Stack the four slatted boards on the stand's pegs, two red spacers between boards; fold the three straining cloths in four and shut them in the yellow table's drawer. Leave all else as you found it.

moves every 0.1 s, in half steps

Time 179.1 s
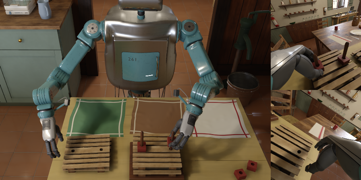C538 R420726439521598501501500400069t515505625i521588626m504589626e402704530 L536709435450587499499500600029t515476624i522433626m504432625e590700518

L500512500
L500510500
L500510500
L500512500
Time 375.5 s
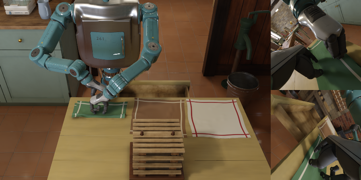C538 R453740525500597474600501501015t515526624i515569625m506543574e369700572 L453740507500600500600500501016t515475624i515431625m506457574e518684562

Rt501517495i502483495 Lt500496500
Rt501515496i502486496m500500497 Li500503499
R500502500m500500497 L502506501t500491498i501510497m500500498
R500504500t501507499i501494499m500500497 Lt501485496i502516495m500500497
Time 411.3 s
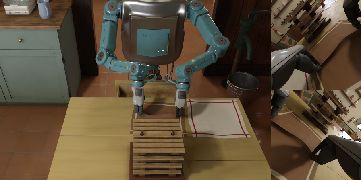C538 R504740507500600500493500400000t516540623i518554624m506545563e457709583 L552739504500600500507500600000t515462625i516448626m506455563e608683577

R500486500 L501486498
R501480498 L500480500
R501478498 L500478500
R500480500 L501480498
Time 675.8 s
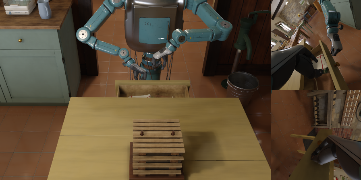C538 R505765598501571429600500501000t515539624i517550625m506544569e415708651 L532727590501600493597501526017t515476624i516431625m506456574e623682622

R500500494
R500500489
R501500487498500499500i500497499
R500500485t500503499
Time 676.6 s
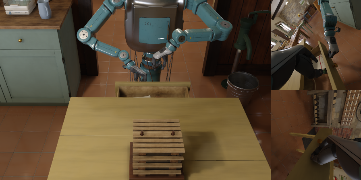C538 R506765592501570428600500501000t516539624i518549625m506544568e417708649 L532727590501600493597501526017t515476624i516431625m506456574e623682622

R499502465t500513495i501490496
R500500463496500500500t499506498i499498499m500500497
R501500461496500500500t499501499i500501500m500500497
R502500460496500500500m500500499
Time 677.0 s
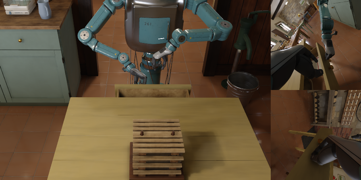C538 R506766584501567426600500501000t516540623i518551625m506544564e419708646 L532727590501600493597501526017t515476624i516431625m506456574e623682622

R500500459496500500500t499504498i500496498m500500502
R500500459496500500500t500511496i502489495
R500500459496500498500t500516494i502484493m500500501
R501500461496500498500t500515494m500501498
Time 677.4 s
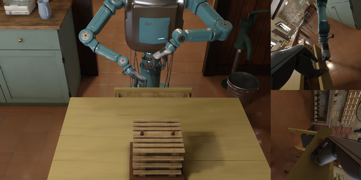C538 R506766577501566424600500501000t516541622i517550625m506544566e421707642 L532727590501600493597501526017t515476624i516431625m506456574e623682622

R503500462496498500500t500507497i501493497m500500497
R503498462t499492501i501506502m500499509
R500498463497500501500t499495501m500499510
R499500465t498494501
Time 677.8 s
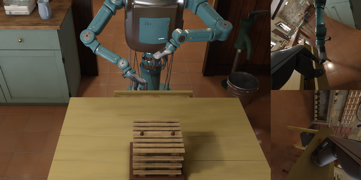C538 R506766570501564423600500502000t517538622i518553626m506543572e424706639 L532727590501600493597501526017t515476624i516431625m506456574e623682622

R499500465498500499500i499502500
R499500465498500499500t498497501i499500500
R497500464
R497500464497500501500t499496500i500499499
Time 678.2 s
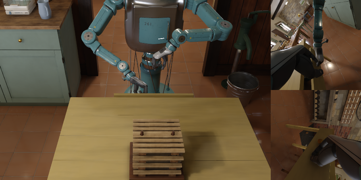C538 R506766563502564423600500502000t516537623i517553626m506544574e426705635 L532727590501600493597501526017t515476624i516431625m506456574e623682622

R497500464t500504498i501491496m500500498
R497498464497500501500t500511496i502484493m500500497
R499500465t500513496i502485493m500500497
R501500466498500499500i502487494m500500497
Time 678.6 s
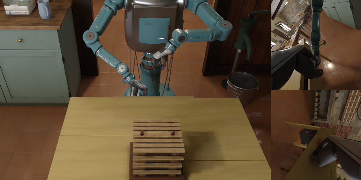C538 R506766556501562422600500502000t517538622i518548624m506544571e429703632 L532727590501600493597501526017t515476624i516431625m506456574e623682622

R500500468t500512496m500500497
R500500468498500499500m500500497
R500500470t500513496i503487494m500500497
R501500477m500500497
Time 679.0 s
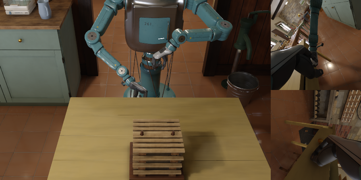C538 R506766551501562421600500502000t517539622i517548624m506544567e432702628 L532727590501600493597501526017t515476624i516431625m506456574e623682622

R501498483m500500497
R500498489i503486494m500500497
hold
Rm500501498
R502500496t500513495i503485493
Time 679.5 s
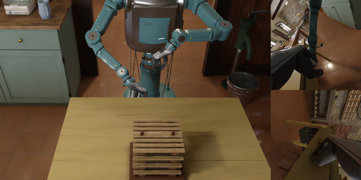C538 R506766549501562421600500502000t517539623i517548624m506545563e433701627 L532727590501600493597501526017t515476624i516431625m506456574e623682622

hold
R500500494
R501500492
R500500489
R500500489
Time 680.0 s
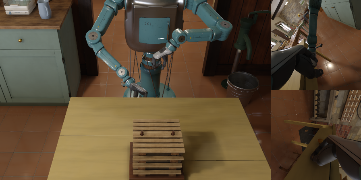C538 R506766548502562421600500502000t517539623i517548624m506545563e434701627 L532727590501600493597501526017t515476624i516431625m506456574e623682622

R501500487
R501500487
R501500487
R501500487
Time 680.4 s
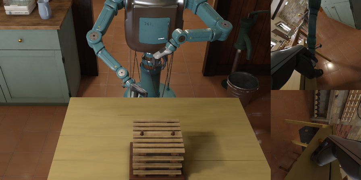C538 R506766546501562421600500502000t517539623i517548624m506545563e435700626 L532727590501600493597501526017t515476624i516431625m506456574e623682622

R501500487
R499500487
R499500487
R499500487
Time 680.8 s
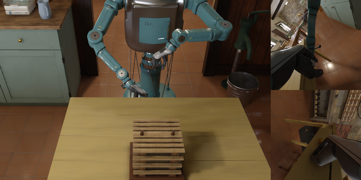C538 R506766544502562421600500502000t517539623i517548624m506545563e437699624 L532727590501600493597501526017t515476624i516431625m506456574e623682622

R501500487
R501500487
R501500487
R500498485
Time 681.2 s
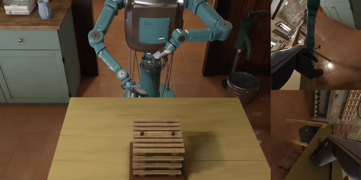C538 R506766543502562422600500502000t517539623i517548624m506545563e438699623 L532727590501600493597501526017t515476624i516431625m506456574e623682622

R499498480
R500500500
hold
hold
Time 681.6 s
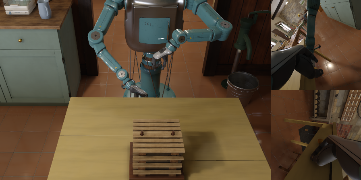C538 R506766543501562421600500502000t517539623i517548624m506545563e438699623 L532727590501600493597501526017t515476624i516431625m506456574e623682622

R499500497
hold
hold
R499498502t498497502i499503502m500499511 Lt500501500i499499500
R499498508t498498502i499509502m500499508 Lt500503500i499497500
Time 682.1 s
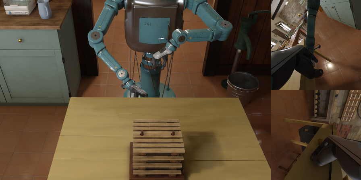C538 R506766543501562421600500502000t516537624i517550625m506543569e437699624 L532727590501600493597501526018t515476624i515430625m506456574e623682622

R499496519t498498501i499509501m500500506 Li500497500
R498494525t499499500i499507500m500500504
R498492525t500498500i499508500m500500503 Lt500502500i500498500
R498492525t500501500i500503499 Lt500503500i500498500
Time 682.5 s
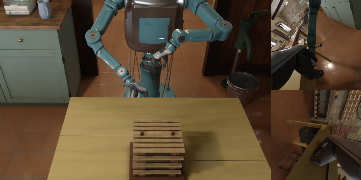C538 R506764549501562421600500502000t515536624i516558626m506543574e434700626 L532727590500600493597501526022t515479624i515427625m506456574e623682622

R498490525t500497500i499505500 Lt500504500i500497500
R497488527 Lt500502500
R496484526503502499500t500494500i499506500 L503500499t500504500i500496500
R494482526505502498500t500498500i500502500 L506500500t501502500i500498500
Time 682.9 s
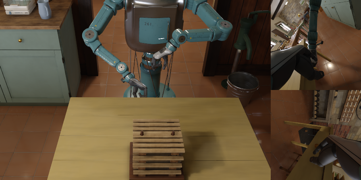C538 R505762554501562422600500501005t515533624i515561626m506544574e429700629 L532727590501600493597501525027t515482624i515424625m506456574e623682622

R491478527508504497500t500493500i499507500 L509498499t501505500i500495500
R489476528510504498500t500498500i499503500 L512498498t500502500i500498500
R489474526512504496500t500493500i499507500 L513498499t500506500i500495500
R487472525515506495500t500498500i500502500 L516500498t500502500i500498500
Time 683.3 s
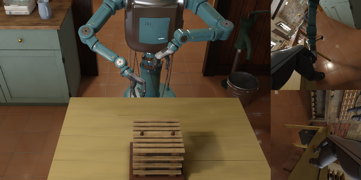C538 R503756560500569427600497497014t515527624i515567626m506544574e423695631 L535727590500600493597501526035t515487624i515419625m506456574e625682623

R485470526516506493500t500493500i500507500 L516500498t500506500i500494500
R485470526516506493500t500499500i500502500 L518498499t500502500i500498500
R486472524516508493500t500494500i500506500 L520498498t500506500i500494500
R485470522516508493500t500498500i500502500 L520498498t500502500i500498500
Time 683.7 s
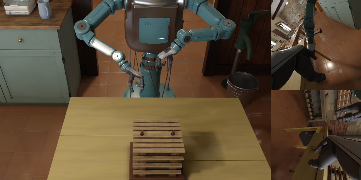C538 R499750566500577436599492491021t515522624i515572626m506544574e418689632 L539727589500600493597501525042t515492624i515414626m506456574e628681625

R485472522516508493500t500493500i500507500 L519498497t500506500i500494500
R485474522516508493500t501498500i500501500 L519498497t500503500i500498500
R485474522515506495500t501493500i500506500 L519500497t500506500i500494500
R483474519515506495500t500498500i500501500 L520500498500498500500t500503500i500498500
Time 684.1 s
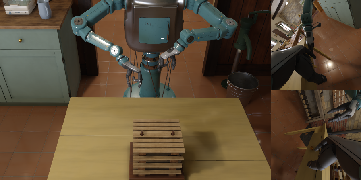C538 R496744572500583445598490485029t515517624i515577626m506544574e413683633 L543727588500600493597501526049t515497624i515409626m506456574e631681627

R483476519513508495500t500493500i500506499 L520500498500496500500t500506500i500494500
R485476520513510495500t500499500i500501500 L520500498498494499500t500503500i500497500
R484474517515510495500t500494500i500506500 L522498498497494501500t500505500i500495500
R482474517515510495500t500498500i500502500 L523498497497492501500
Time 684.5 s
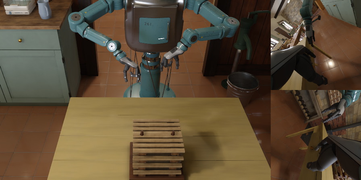C538 R493739575500588453597488478034t515514624i515581626m506544574e409678636 L547726588500600492596502529056t515501624i515405626m506456574e634680629

R482476517515510495500t500493500i500507500 L523500497497490501500t500505500i500496500
R482476517515512495500t500498500i500502500 L525500497497490501500t500503500
R482476517515512495500t500493500i500506500 L525500497497490501500t500504500i500497500
R481476516515512495500t500497500i500502500 L528498496497488501500i500498500
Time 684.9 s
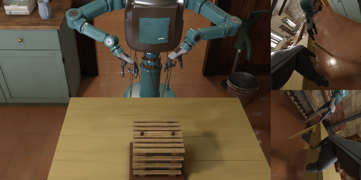C538 R489734580500593463594487468042t515508624i515586626m506544574e406674639 L552726587500599490593504536064t515507624i515400625m506456574e638680633

R479476515515512495500t500492500i500507500 L528498496497486501500t500503499i500497499
R479478513514514497500t500497500i500502500 L528500496497486501500t500503499i500497499
R479478513514514497500t500493500i500507500 L528500496497486503500t500503499i500496499
R482478512515512495500t500497500i500503500 L528500496497486503500t500501500i500499500
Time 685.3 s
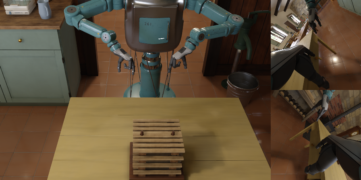C538 R484729584499597474589489456053t515500624i515593626m506544574e403671643 L559726586500599487588506547070t515510623i515395624m506456574e643680638

R485482509512510496500t500492500i500508500 L520500498497490501500t500502499i500498499
R490490504507506499500t500489499i500511498 L514500497498494499500
R495496502503504499500t500490499
Rt500494499 Lt500501500
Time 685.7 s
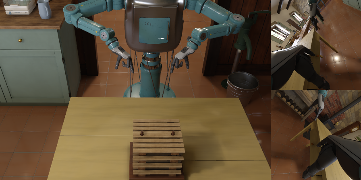C538 R482727585500598479587489452069t515489623i515602625m506544574e401669645 L562726586500599486586507550072t515512623i515394623m506456574e645680640

hold
hold
hold
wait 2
L498498499
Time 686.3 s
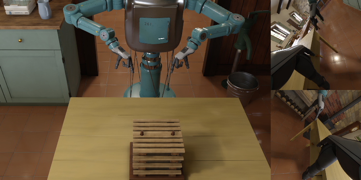C538 R482727585500598479587490452070t515488623i515602625m506544574e401669645 L562726586500599486586507550072t515512623i515394623m506456574e645680640

hold
hold
R499500502
hold
hold
